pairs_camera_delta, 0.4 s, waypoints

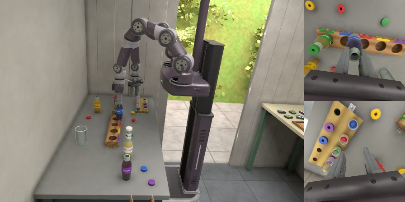R -137 -49 1694, -7 92 38, -66 24 -71, 43. L -208 3 1404, -7 92 38, 3 38 -92, 25. Base. Camera 744, 8 -92 -39

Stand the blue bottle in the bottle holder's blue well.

R: position x=+29 y=+6 z=+61 rotation rx=-0.7 ry=+12.7 rz=+5.3 | L: position x=-25 y=-12 z=+31 rotation rx=+0.3 ry=-1.8 rz=-0.3 grip=-25 | base forward=+0 left=+0 turn_left=+0.0
